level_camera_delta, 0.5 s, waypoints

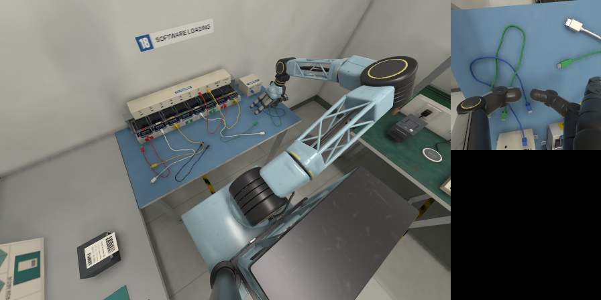R 291 755 811, -9 100 -1, -92 -9 -39, 15, tips 0 -20 158, 30 121 160, 0 18 160, -30 122 159. Base. Camera 1630, 0 85 53, 100 0 0

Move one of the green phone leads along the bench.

R526512438498510497499t500500500i500504496m500501500r500503497 B500500500
